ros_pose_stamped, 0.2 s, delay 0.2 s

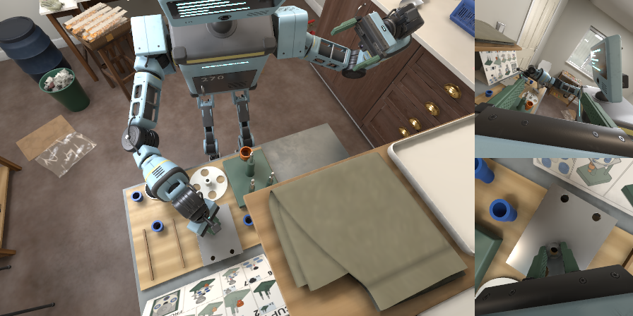R 676 -127 46, 21 27 -94, 79 -61 1, 27. L 341 325 474, 31 -95 -7, -90 -31 31, 110. Base. Camera 849 -69 900, -46 7 -89, 17 99 0
right_pose: {position: {x: 0.6758, y: -0.1272, z: 0.0455}, orientation: {x: -0.883, y: -0.437, z: -0.156, w: 0.073}}
right_gripper: {position: 0.0274}
left_pose: {position: {x: 0.3409, y: 0.3253, z: 0.4737}, orientation: {x: 0.652, y: -0.331, z: 0.481, w: 0.484}}
left_gripper: {position: 0.1100}
base: {forward: 0.0000, left: 0.0000, turn_left: 0.000}

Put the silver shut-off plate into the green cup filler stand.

right_pose: {position: {x: 0.6477, y: -0.1274, z: 0.1227}, orientation: {x: -0.882, y: -0.437, z: -0.157, w: 0.073}}
right_gripper: {position: 0.0000}
left_pose: {position: {x: 0.3403, y: 0.3252, z: 0.4739}, orientation: {x: 0.652, y: -0.330, z: 0.481, w: 0.484}}
base: {forward: -0.0001, left: 0.0000, turn_left: 0.000}
